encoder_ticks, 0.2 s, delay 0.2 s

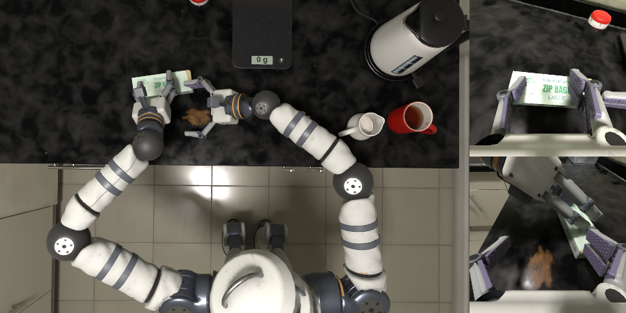R joints 130 -3 70 54 -13 -38 113, 526 226 52, 2 88 -47, 100 -2 -1, 120. L joints -32 119 -116 108 58 57 75, 595 313 52, 76 8 -64, 21 -97 12, 75. Torso joints 323. Camera 385 110 959, 2 -2 -100, 1 -100 2
3533,2009,2847,2661,1898,1613,3336,120,1682,3406,729,3282,2710,2699,2899,75,323

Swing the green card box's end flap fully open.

3525,2002,2845,2654,1898,1616,3331,120,1678,3407,727,3279,2713,2696,2898,75,323
